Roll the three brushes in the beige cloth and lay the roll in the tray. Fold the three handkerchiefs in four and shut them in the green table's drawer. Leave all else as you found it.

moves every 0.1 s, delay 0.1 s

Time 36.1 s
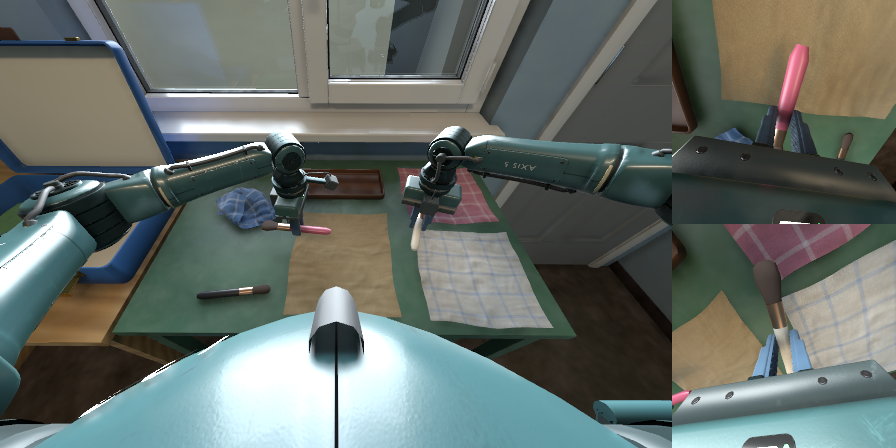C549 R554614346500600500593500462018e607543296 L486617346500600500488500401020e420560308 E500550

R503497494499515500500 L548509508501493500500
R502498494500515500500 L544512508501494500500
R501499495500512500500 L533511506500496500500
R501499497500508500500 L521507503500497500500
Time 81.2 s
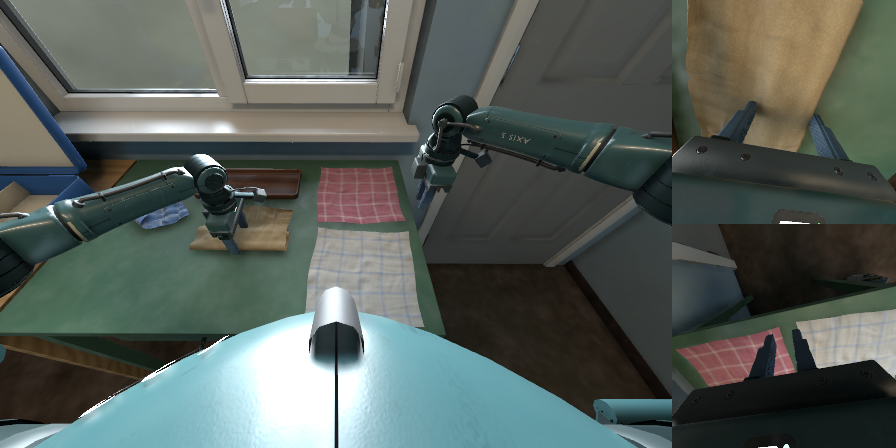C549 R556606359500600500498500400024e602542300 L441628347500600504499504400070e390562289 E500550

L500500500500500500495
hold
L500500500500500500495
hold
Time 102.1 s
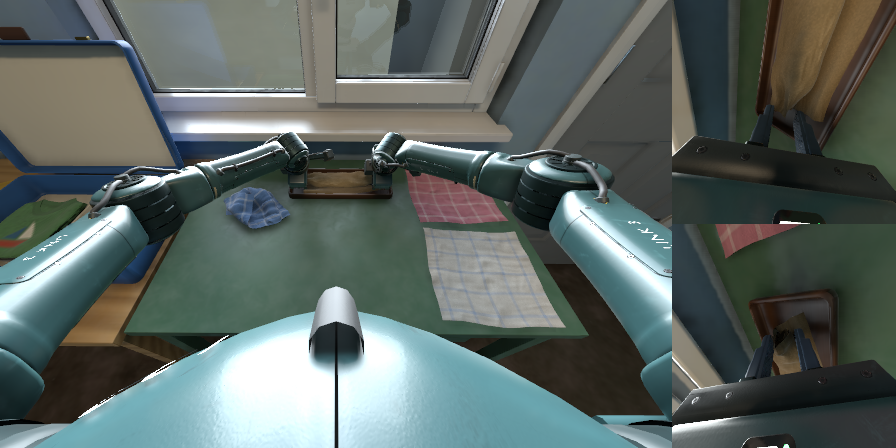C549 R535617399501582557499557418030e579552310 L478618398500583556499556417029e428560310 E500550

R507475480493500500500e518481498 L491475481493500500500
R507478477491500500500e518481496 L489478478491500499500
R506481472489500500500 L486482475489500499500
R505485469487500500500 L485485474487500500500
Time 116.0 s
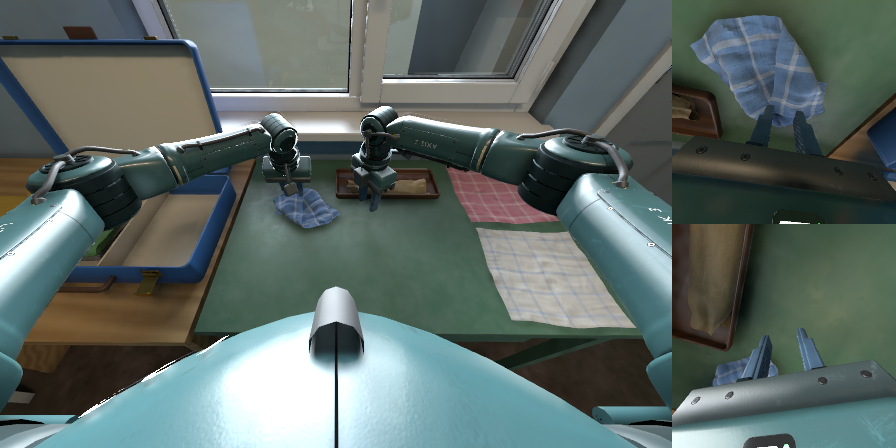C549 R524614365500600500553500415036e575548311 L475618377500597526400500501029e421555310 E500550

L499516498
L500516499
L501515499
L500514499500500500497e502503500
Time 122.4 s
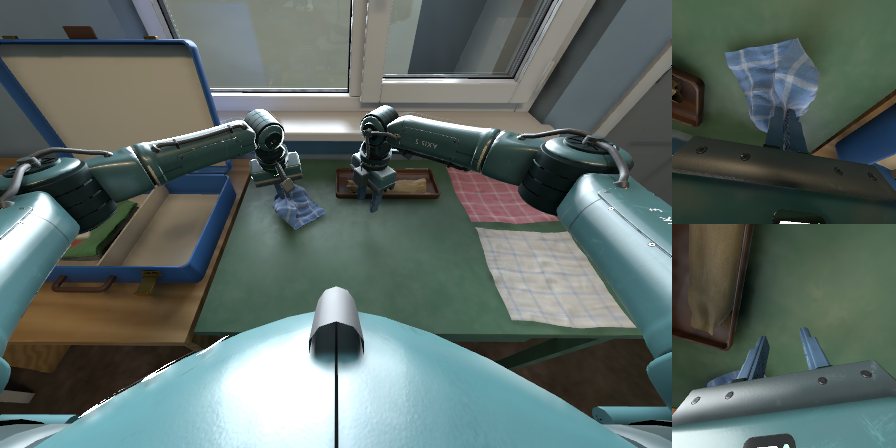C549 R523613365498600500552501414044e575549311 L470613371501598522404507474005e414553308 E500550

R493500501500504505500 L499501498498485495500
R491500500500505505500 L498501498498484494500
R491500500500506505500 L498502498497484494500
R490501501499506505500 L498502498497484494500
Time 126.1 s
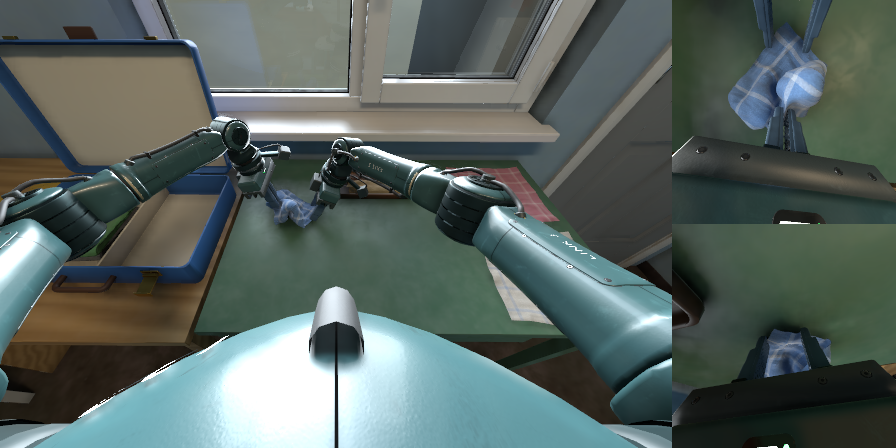C549 R486627371458591500499500400044e550562310 L463617368524597505490508401004e407560303 E500550

hold
R501502500500501500500
R500503500
hold
R500503500
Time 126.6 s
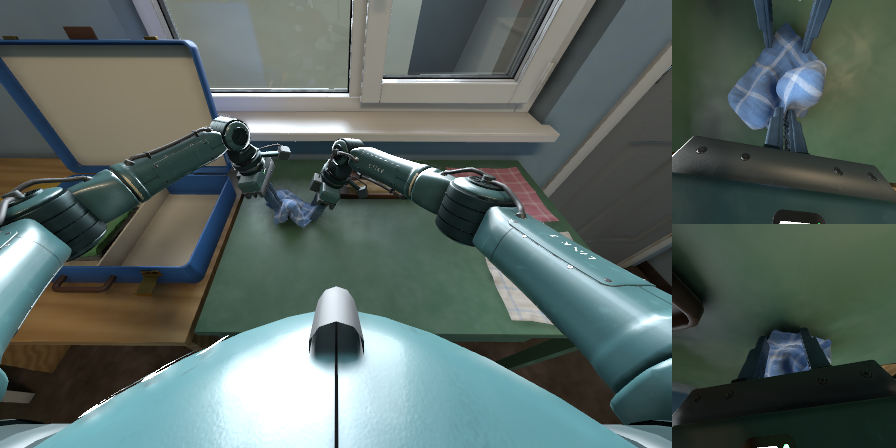C549 R486627371457590500499500400044e550562310 L463617368524597505490508401004e407561303 E500550

hold
hold
R500503500500500500490
R500503500500500500490
R501503500500500500490
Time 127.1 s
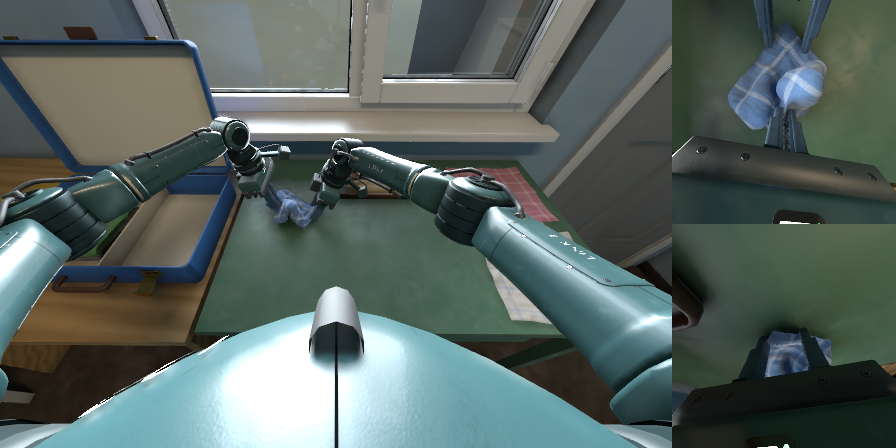C549 R486627371457590500499500400035e550562310 L463617368524597505490508401004e407561303 E500550

R501503500500500499490
R501503500501500499490
R500503500501500500490
R501503500500500500490
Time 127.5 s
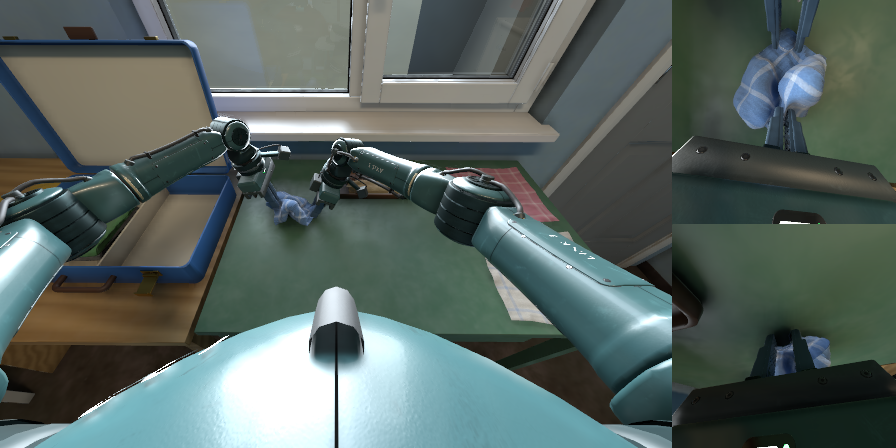C549 R486627371458591501499500400018e551562310 L463617368524597505490508401004e407561303 E500550

R500503500500500500493
R500503500500500499494
hold
R501503500500500500495
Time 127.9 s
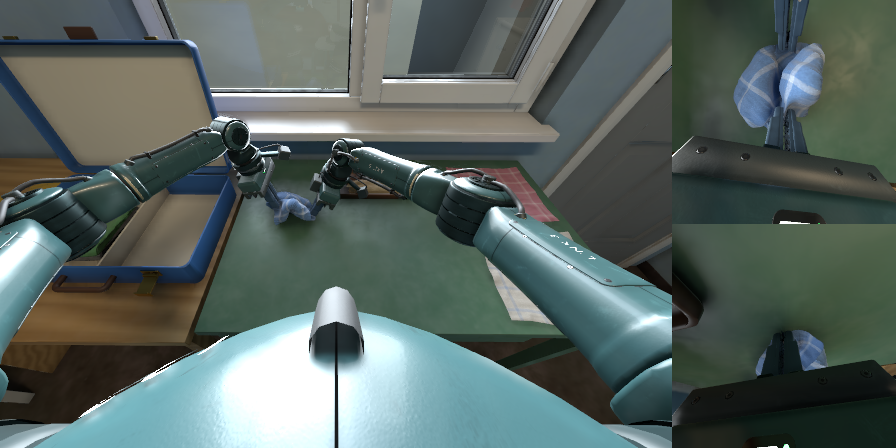C549 R486627371458591501499500400003e550562310 L463617368524597505490508401004e407560303 E500550

hold
hold
R500503499
hold
hold
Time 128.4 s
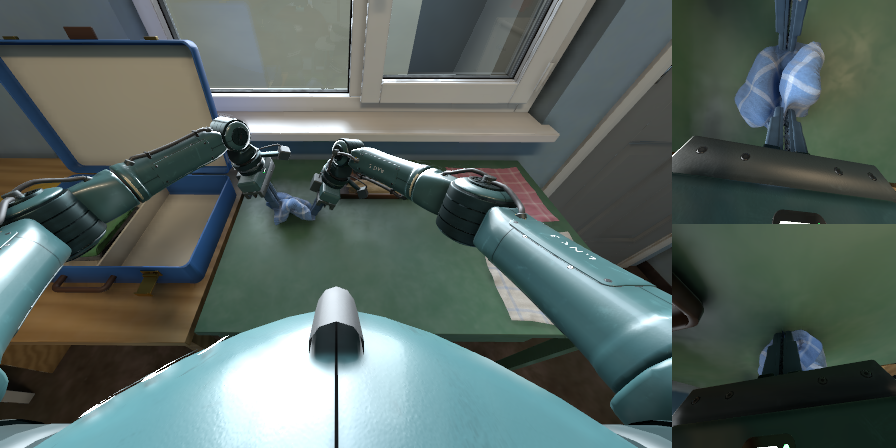C549 R486627371457590501499500400002e551562310 L463617368524597505490508401004e407560303 E500550

L501497499499498501509
L502494498499498502500
L502494499
hold
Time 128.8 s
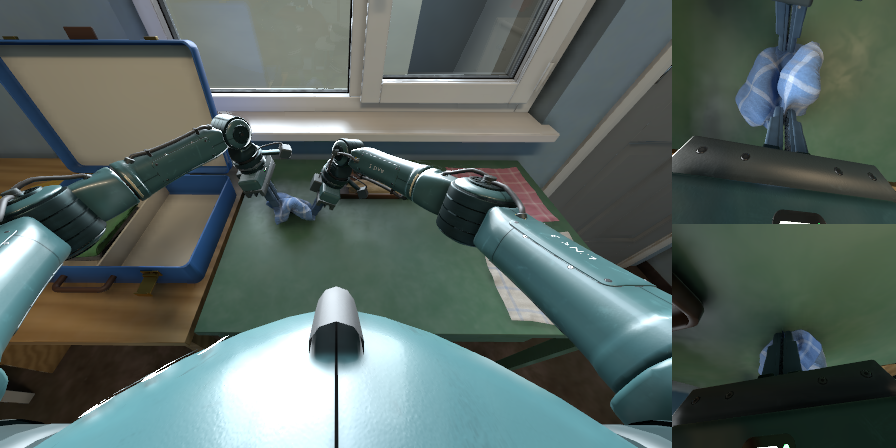C549 R486627371457590501499500400002e551562310 L464615367523597505492507401005e407560303 E500550

hold
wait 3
R502499499499500499500 L500498500500499500500
R504494498499500498500 L501495499
R507484497500500497500 L502489498500499501500
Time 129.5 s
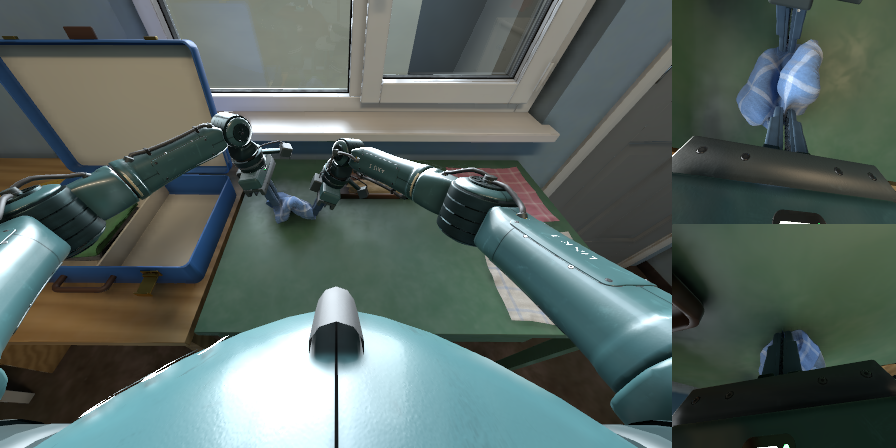C549 R487626371458591500499500400002e552562310 L464614367523597505492507401005e407559303 E500550

R510475496500500497500 L503484497499499502500
R512471496500500496500 L503481497499499502500e500488504
R513471495500499496500 L503480496499499502500
R513470494500499496500 L503479496499499502500
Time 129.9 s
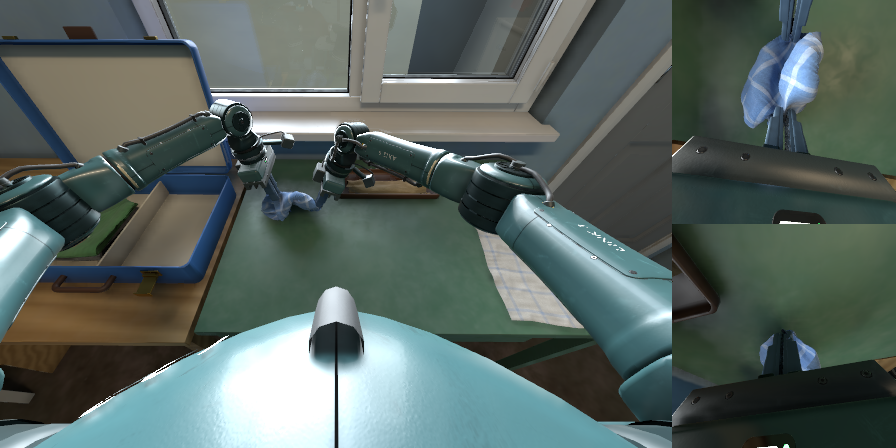C549 R492615369463593501499500400002e560556312 L465607366520598504494506400005e407555304 E500550

R513469494500500496500 L504480495499499502500
R513470493499500496500 L504480495499499502500
R513471493499500496500 L503479495499499502500
R513471492500500497500 L503478495499499503500
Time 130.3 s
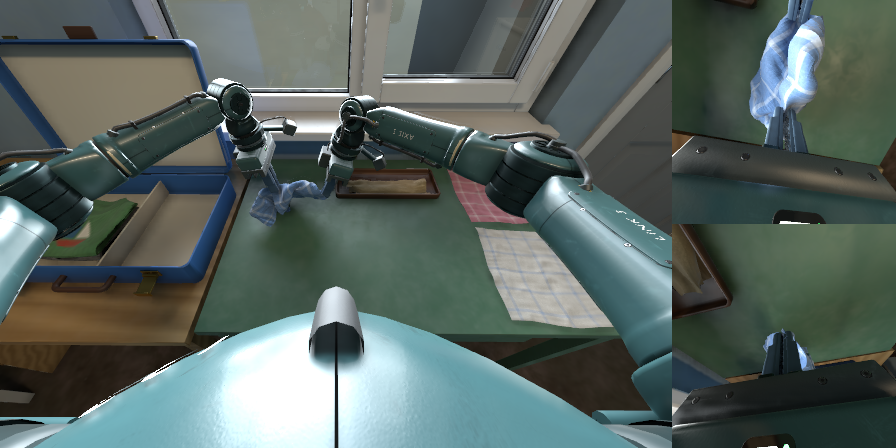C549 R497602366468595500499500400002e567549313 L466598364517599504495504400005e407551305 E500550

R514471492500500497500 L503478494499499503500
R514471491500500496500 L504478494498499502500
R514471491500500496500 L503478494498499502500
R515472491500500496500 L503477493498499502500
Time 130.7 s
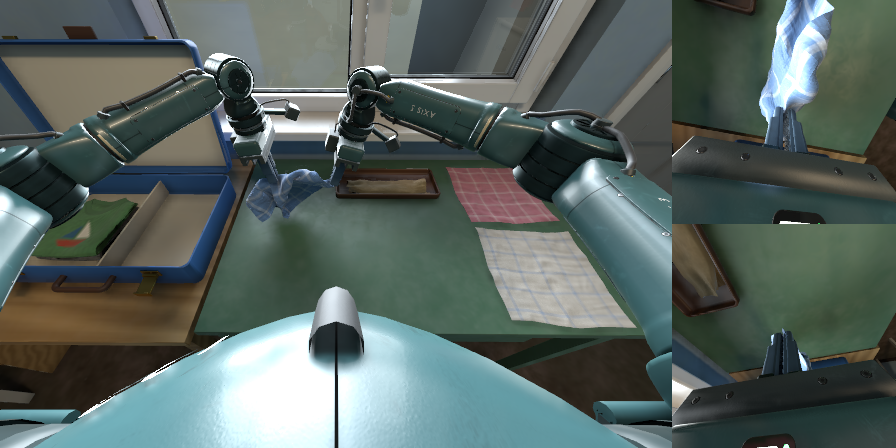C549 R503590362473596501498501400002e574542312 L468589361513599502497502400005e408547307 E500550

R515473490499500497500 L503477492499499502500
R514473490499500497500e512481498 L503478492499499502500e501493501
R513475490500500497500 L502479493498499502500e502486502
R510481492500500497500 L502484495498499502500
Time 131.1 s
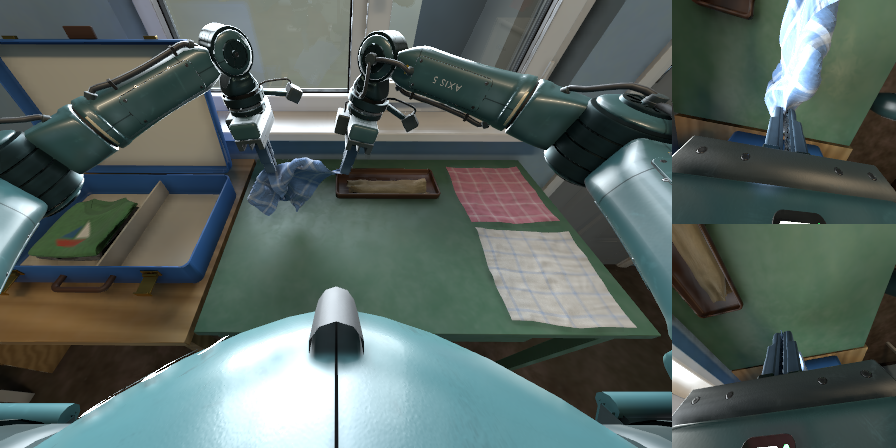C549 R508579358477597501498500400002e579535311 L469579358510599500498501400005e409542308 E500550

R507489495 L501490497
R504496498 L500497498
R502499500
hold
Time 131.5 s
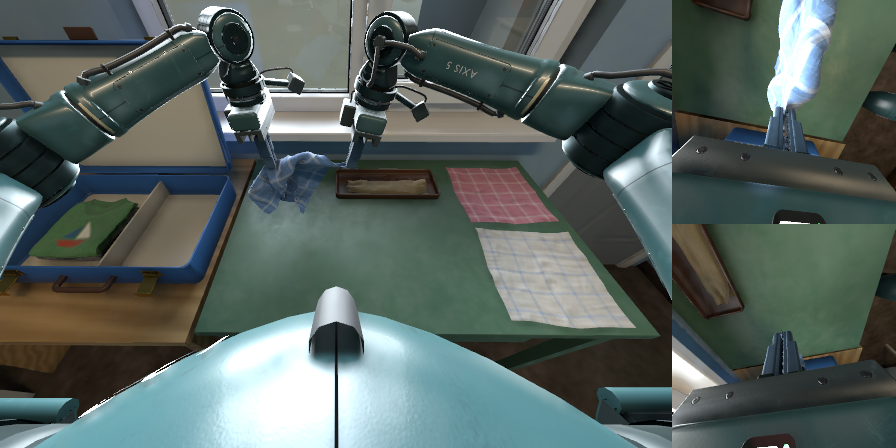C549 R510576357478598500498500400002e580533311 L469577357509600499498500400005e410541308 E500550

R500500500500500499500
hold
hold
hold
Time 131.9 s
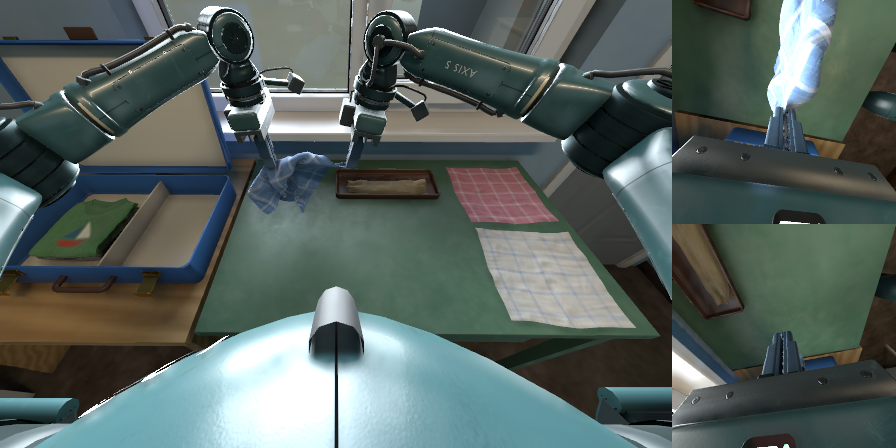C549 R510576357479598500498500400002e580533311 L469577357509600499498500400005e410541308 E500550

hold
hold
hold
hold
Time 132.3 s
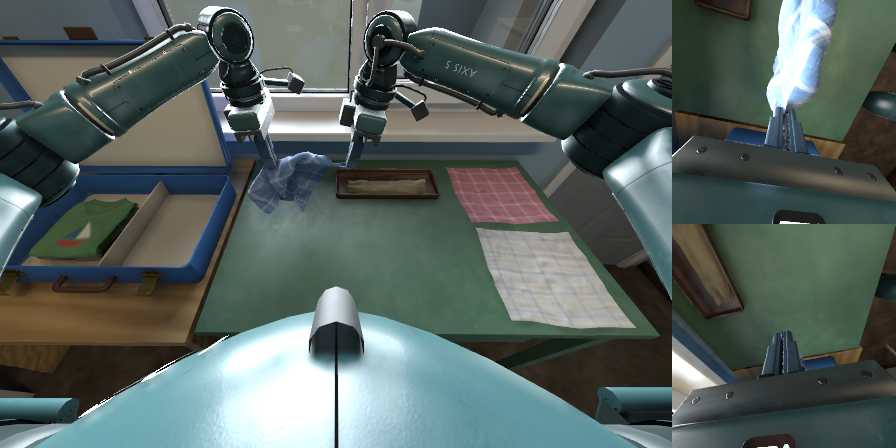C549 R510576357479598500498500400002e580533311 L469577357509600499498500400005e410541308 E500550

hold
R502500501 L498500501
R503500501
R506499500500500499500 L497499500
R507499500 L497498500
R509498500500500498500 L496498500
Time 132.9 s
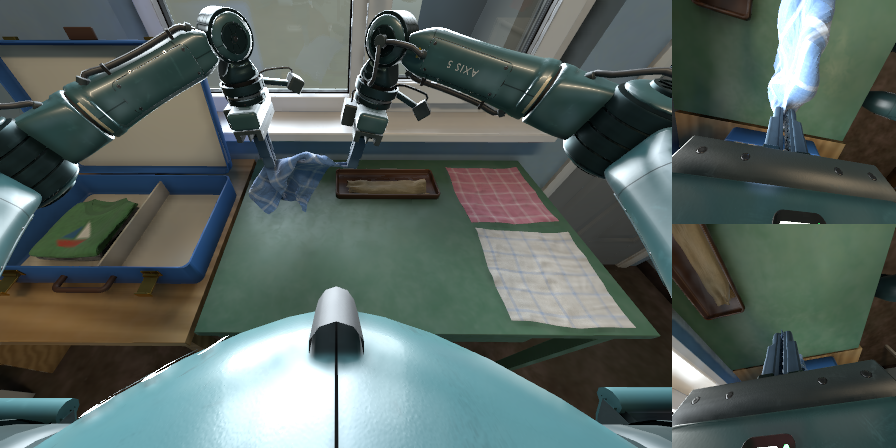C549 R512575356479598500499500400002e581533310 L469577357509600499498500400005e409540308 E500550

R508498500 L497498501
R508498500500500498500 L497498500
R508498500 L497498500
R505499500 L498499500500500500497
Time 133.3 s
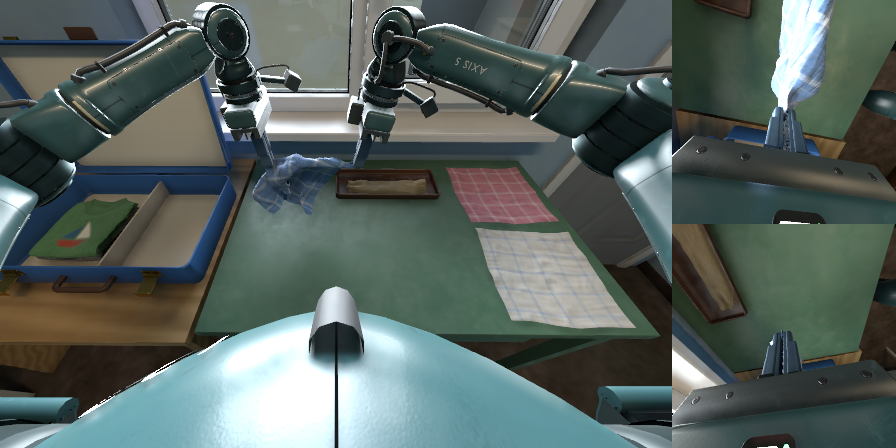C549 R515575357482598500498500400002e583532310 L468576357509600499499500400003e409540307 E500550

R503499500
R502500500500500499500 L500499500
hold
hold
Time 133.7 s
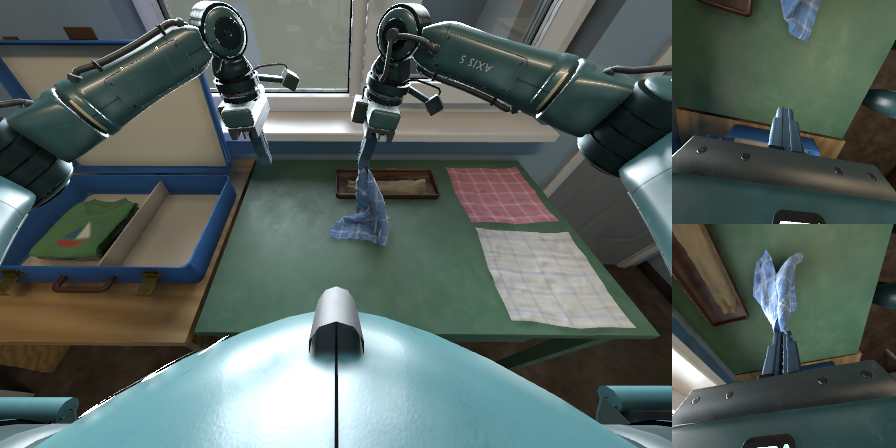C549 R516574356483598500498500400002e583532310 L467575357509600499499500400000e409540307 E500550

hold
R500500500 L500500500
hold
hold
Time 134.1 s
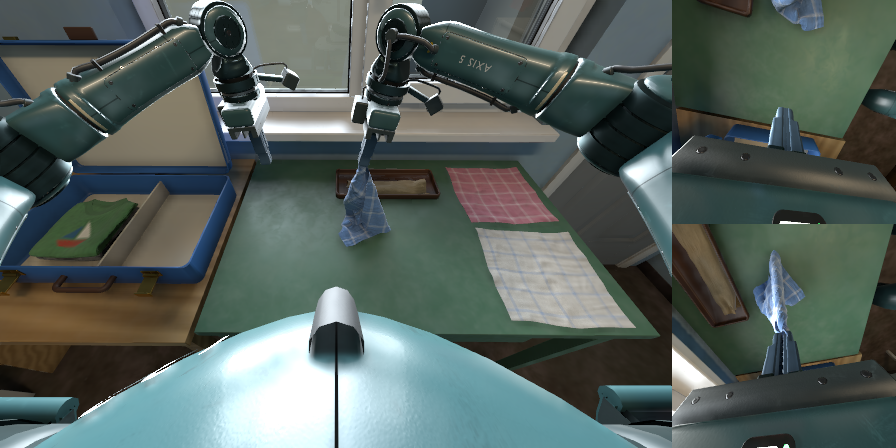C549 R516574356483599500498500400002e583532310 L467575357509600499499500400000e409540307 E500550

hold
hold
hold
hold
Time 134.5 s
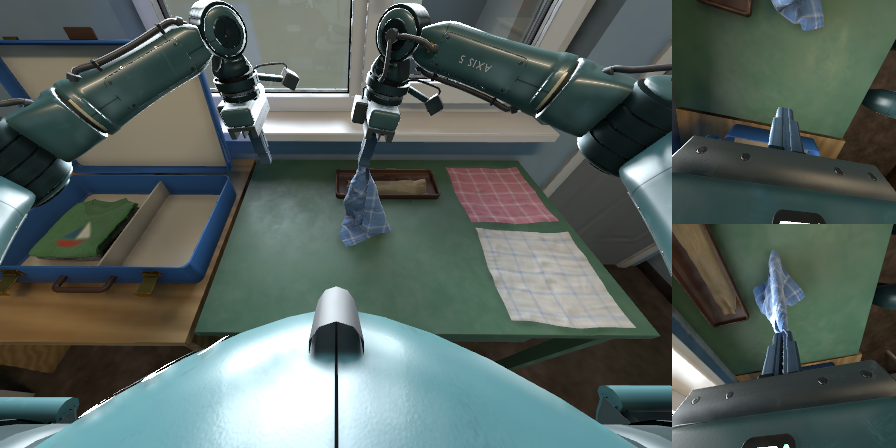C549 R516574356483599500498500400002e583532310 L467575357509600499499500400000e409540307 E500550

hold
hold
hold
hold
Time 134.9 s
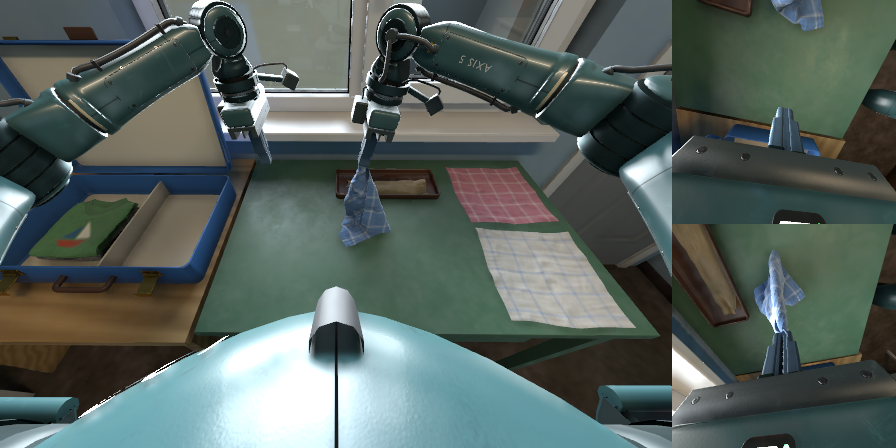C549 R516574356483599500498500400002e583532310 L467575357509600499499500400000e409540307 E500550

hold
R500500494 L500500500500500500540
R501500487 L500501500500499500540
R502500476500500499500 L502502500500498499540
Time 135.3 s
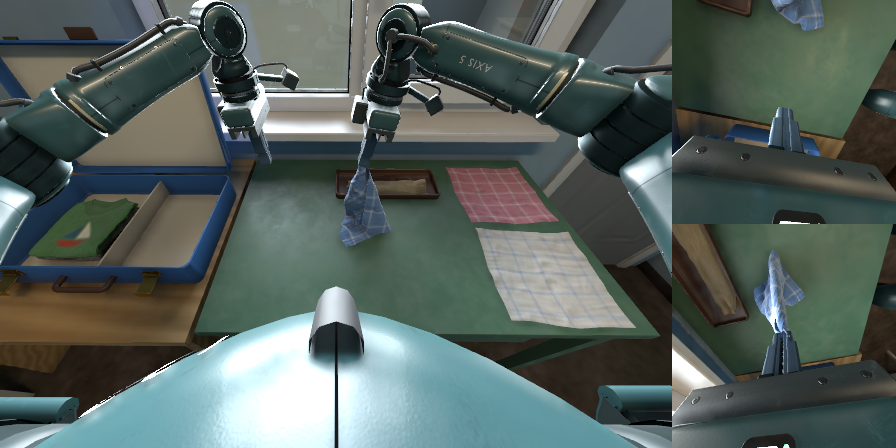C549 R516574355483599500498500400002e585532309 L467575357509600499499500400006e409540307 E500550

R503501466 L503503500500497499534
R503502460499500498500 L504505500500496498500
R503503458499500498500 L506506500500494498500
R504505458499499497500 L508508501499493498500
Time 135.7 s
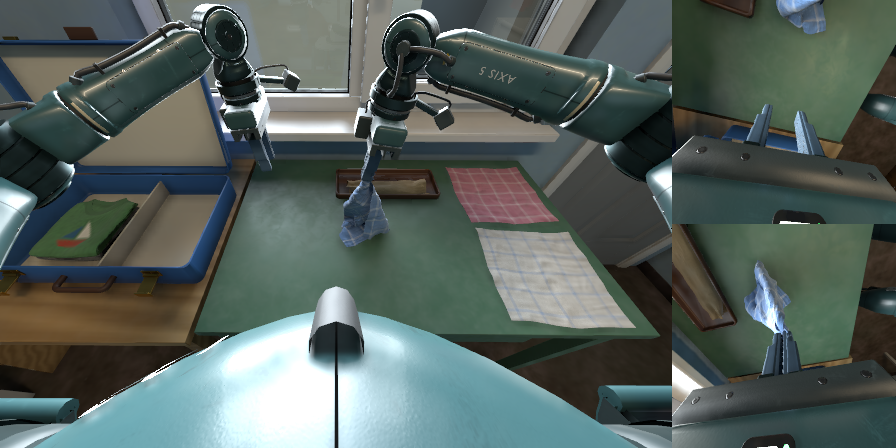C549 R517575341485599500498500400002e592532306 L468577357511599500504499400042e408542307 E500550

R504509459499499497500 L511510501499492498500
R505515461499500497500 L514512500499491497500
R504520464500500497500 L517514500499490497500
R504523466500500497500 L521515500498489496500
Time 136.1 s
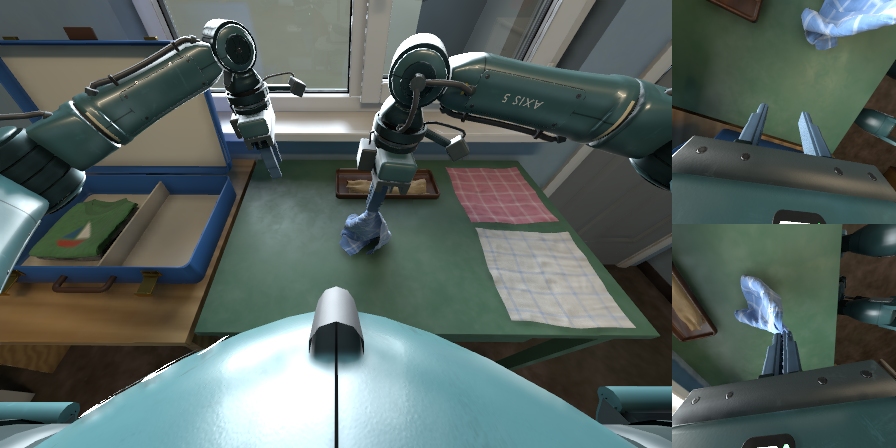C549 R519580324489599500499500400002e597534303 L474581357515599500516497401044e411545308 E500550

R505526468500500496500 L524517500498488496500
R505529470499500496500 L527518500498488496500
R504531472499500496500 L530520500498489497500
R503533475500500497500e499512500 L533520499498490496500
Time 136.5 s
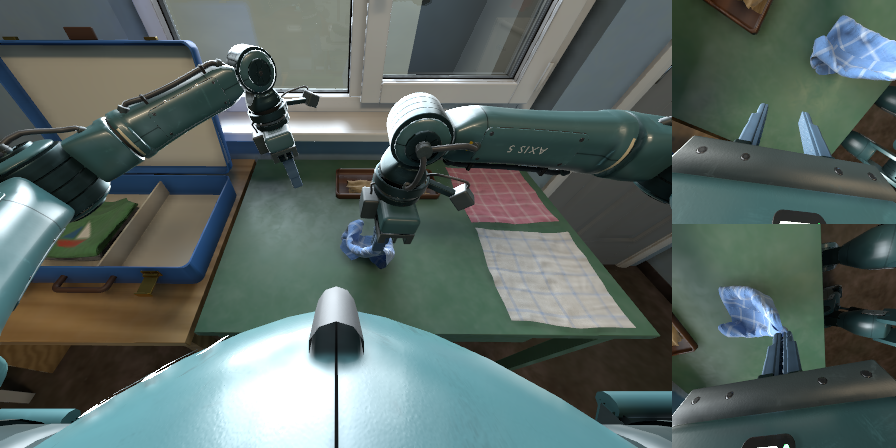C549 R520591311494600500499500400002e598539303 L484588357521598500532493406044e417550310 E500550

R503534478500500497500e497512501 L536520497498490496500
R502533481500500497500 L537520496498490496500
R502531484500500497500 L537521496498491497500
R502526488 L537519496498491497500
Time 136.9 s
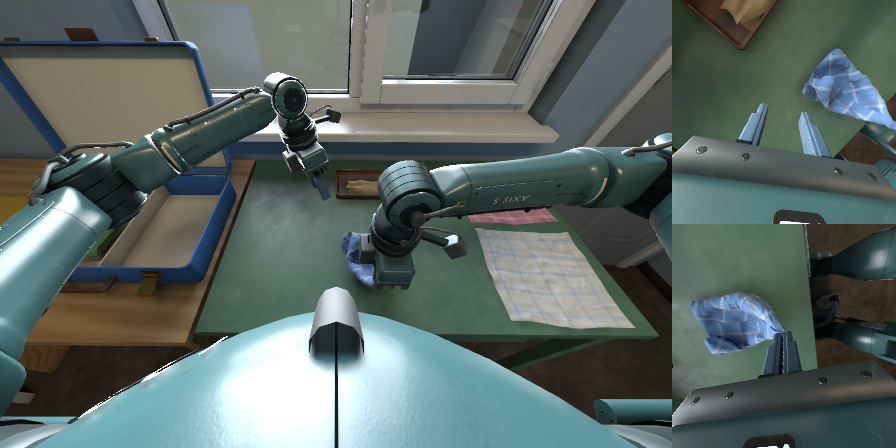C549 R521605302499600500499500400002e596545303 L499597355526597499545487412044e426555311 E500550

R502524491 L538520495497490498500
R502522494 L538520495497490498500e527508502
R501521495 L537519495498490498500e526507501
R500518496 L535518495498490498500e526508500
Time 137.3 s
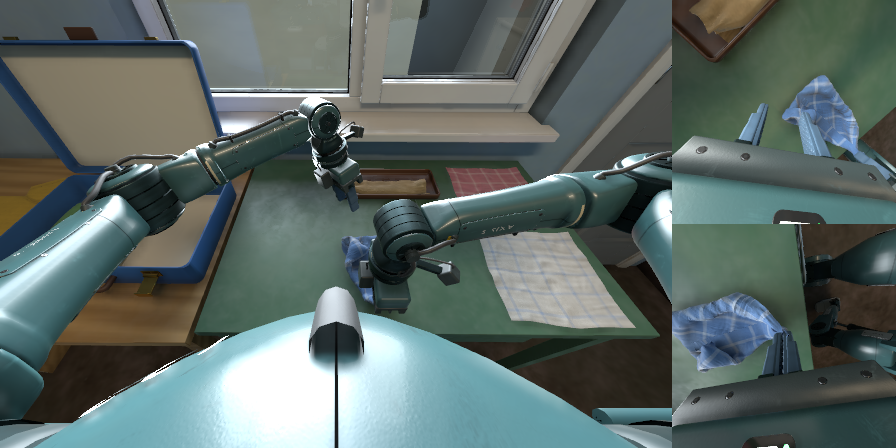C549 R522616298500600500499500400002e596551303 L515605353529596499557482419044e437559312 E500550

R501515497 L533517494497490499500e527508499
R500509499 L525512496498493499500
R500506499 L516508497499496499500
L507504499
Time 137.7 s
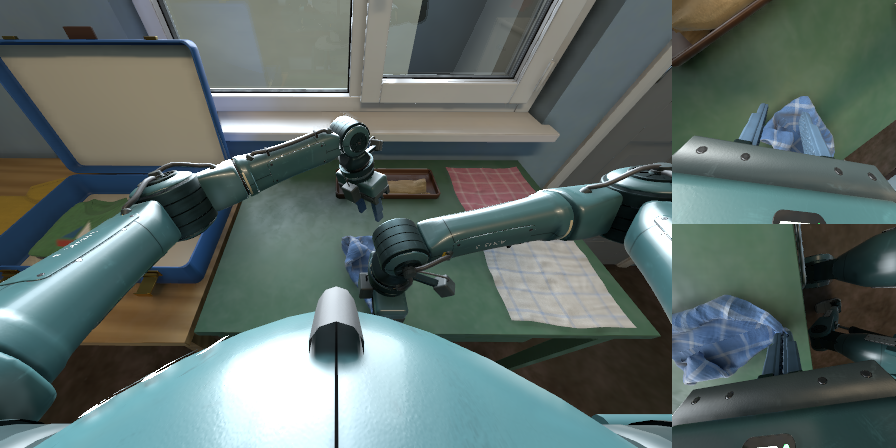C549 R522621297500600500499500400002e596553302 L527611351531595500565478428044e446561312 E500550

L503501499500499500500
hold
hold
hold
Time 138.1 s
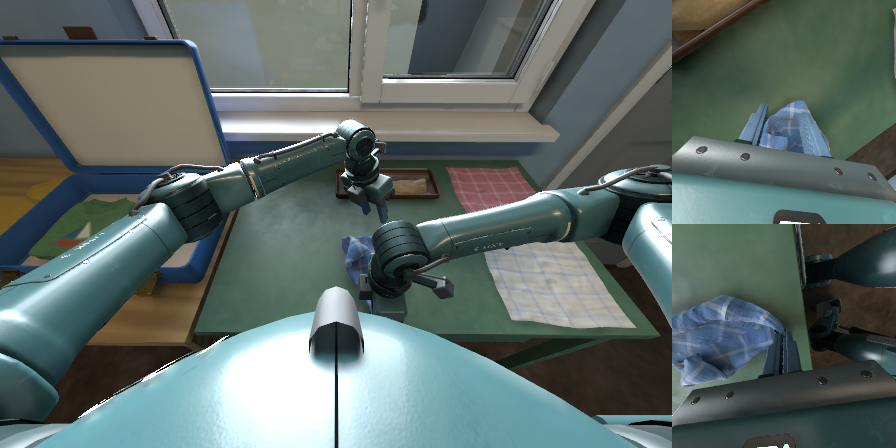C549 R522621297500600500499500400002e596553302 L529611350531595500566478429044e447562311 E500550

hold
hold
L499500501
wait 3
R500496501 L495498499500501499500
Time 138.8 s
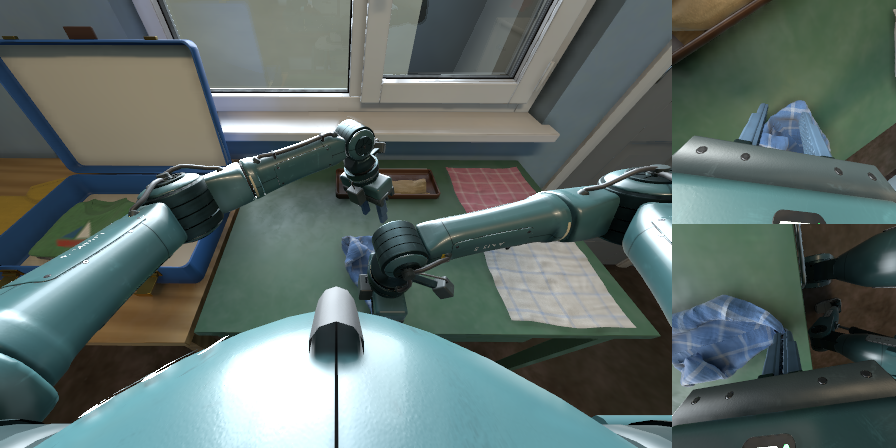C549 R522621297500600500499500400002e596553302 L529611350531595500566478429044e447562311 E500550

R500492501 L488496499501502499500
R500484503 L477492498502505497500
R501477505 L469489498502507496500
R501469508 L463488498503509495500
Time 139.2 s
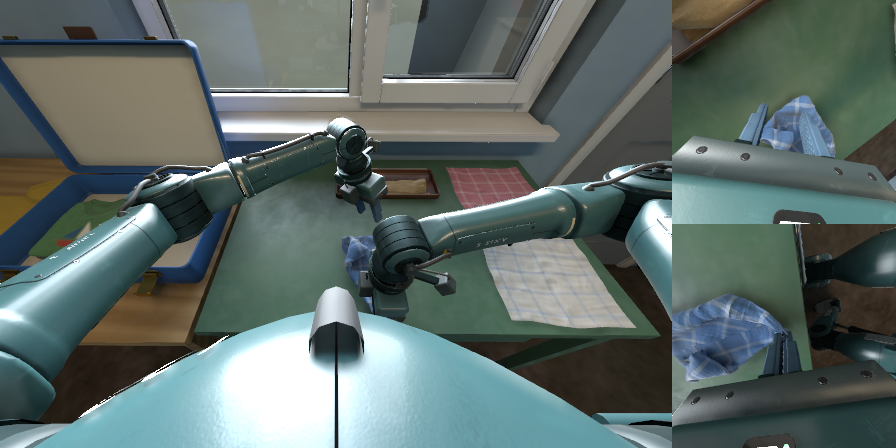C549 R522616298500600500499500400002e596550303 L522609350534594500562478425044e436562311 E500550

R501465510 L462489497503510494500
R501463513500500502500 L463490495504511493500
R502462517500500503500 L465491495505511493500e460501487
R503462519500500504500 L468491495505511492500e462500485
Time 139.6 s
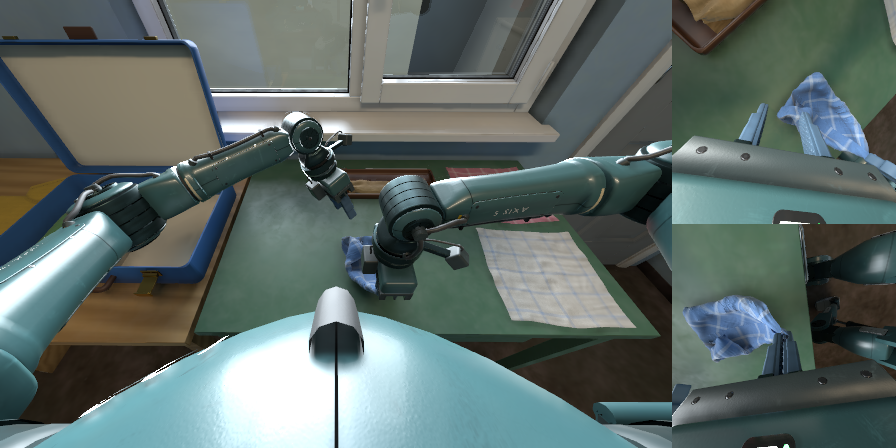C549 R523602302498600500499500400002e599542302 L506604349542591500548477416044e418564306 E500550

R502463520500500504500 L471492495505511492500
R502464521500500504500 L474494495505510493500
R503464522500500504500 L477495495505510493500
R503464522500500504500 L480497495506509493500
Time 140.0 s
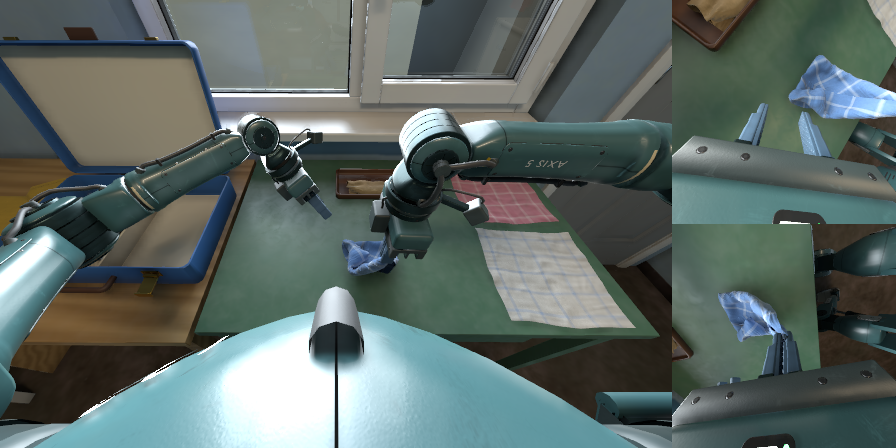C549 R524586311492600500499500400002e603535300 L494602347552586500533480408044e406565300 E500550

R503465523500500504500 L483498495506509493500
R504466524500500504500e502485497 L486499494506509494500
R504467525500500504500e500485498 L487499495506509494500
R504467525500500503500 L489499495506508493500
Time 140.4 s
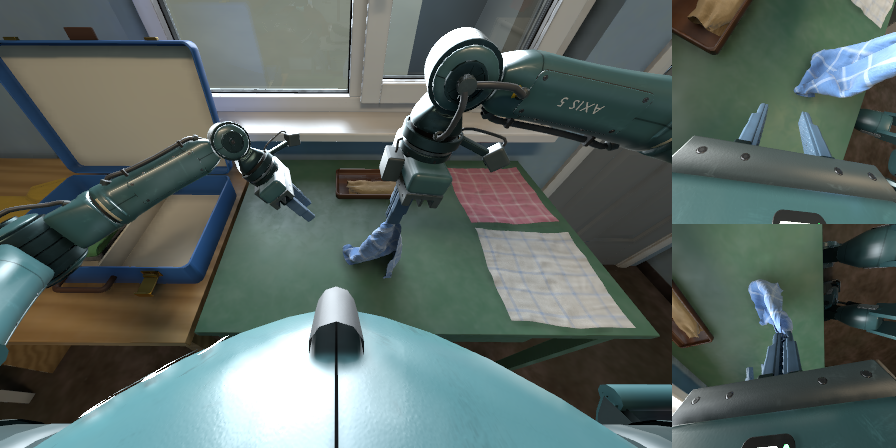C549 R526571321486599500499500400002e604529298 L487601345560580500518486403044e398567294 E500550

R505467525500500503500 L489499495506507493500
R505467526500500504500 L491500495506507494500
R505467526501500504500 L492500496506507495500
R504468525501500504500 L493500496505506496500
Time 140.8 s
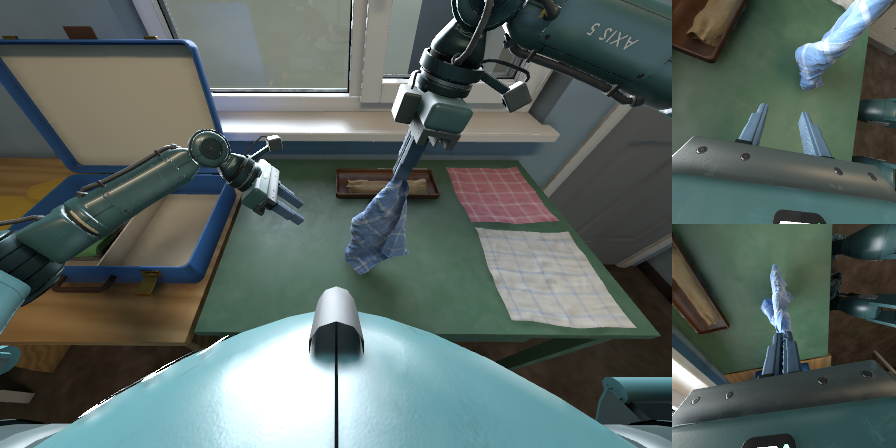C549 R528557331480598500499499400002e602524299 L483600343567574500506494400044e393568289 E500550

R504470522500500505500 L494500496505505496500
R503477516500500504500 L496500497504504497500
R502485511 L498501498502503498500
R501493505500500501500
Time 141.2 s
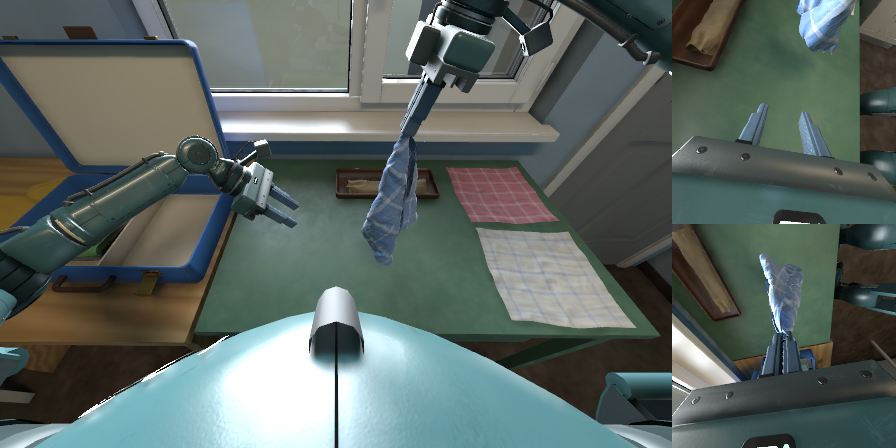C549 R530546339475597500499500400002e600521300 L480600342571571500499500400044e391569286 E500550

hold
hold
hold
hold
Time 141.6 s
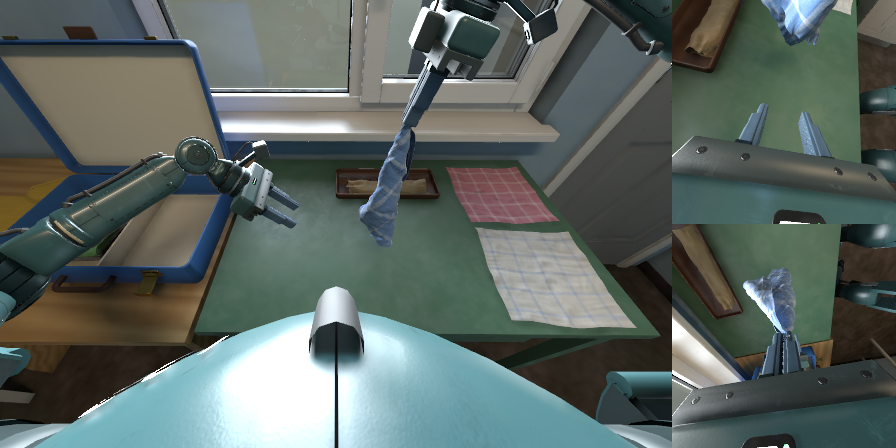C549 R530544340474597500499500400002e600521300 L480600342571570499499500400044e391569286 E500550

hold
hold
hold
hold
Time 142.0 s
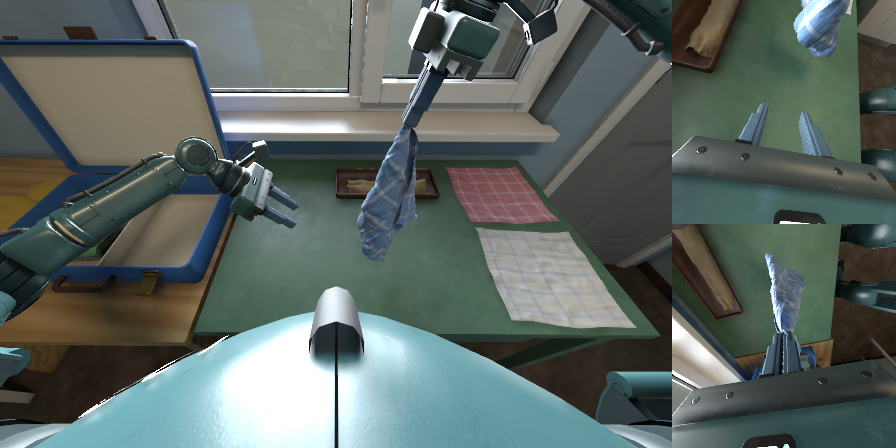C549 R530544340474597500499500400002e600521300 L480600342571570499499500400044e391569286 E500550

hold
hold
hold
hold
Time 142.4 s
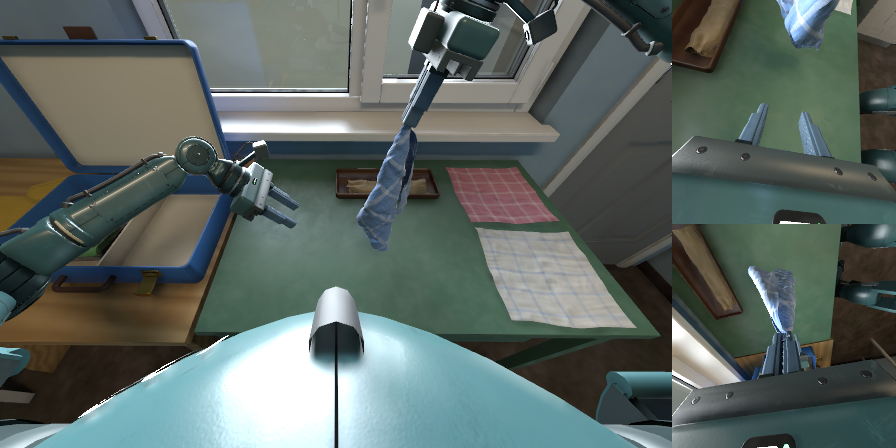C549 R530545340474597500499500400002e600521300 L480600342571570499499500400044e391569286 E500550

hold
hold
hold
hold
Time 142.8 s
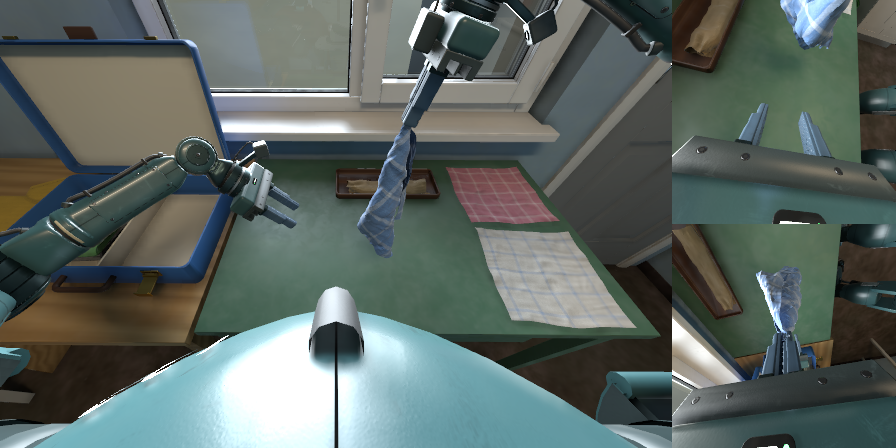C549 R530545340474597500499500400002e600521300 L480600342571570499499500400044e391569286 E500550

hold
hold
hold
hold
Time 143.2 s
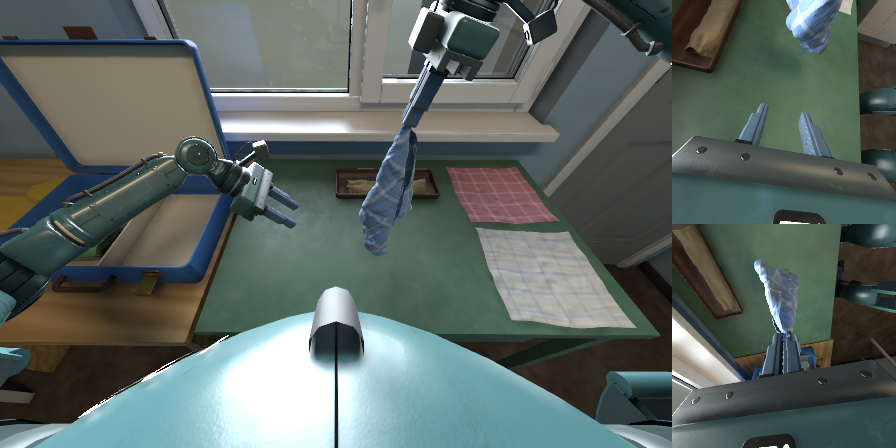C549 R530545340474597500499500400002e600521300 L480600342571570499499500400044e391569286 E500550

hold
hold
hold
hold
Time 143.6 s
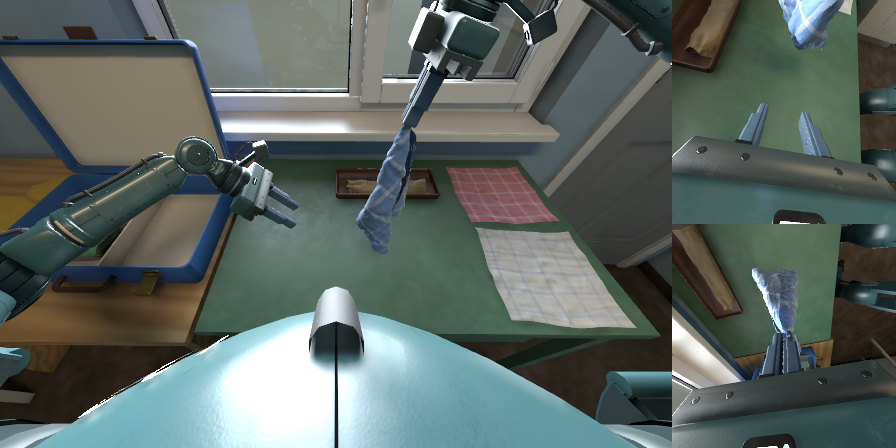C549 R530545340474597500499500400002e600521300 L480600342571570499499500400044e391569286 E500550

hold
hold
hold
hold
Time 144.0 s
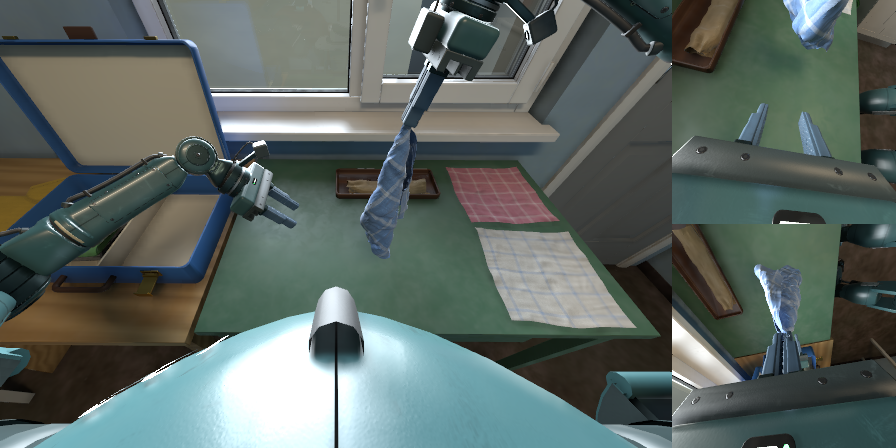C549 R530545340474597500499500400002e600521300 L480600342571570499499500400044e391569286 E500550

hold
hold
hold
hold
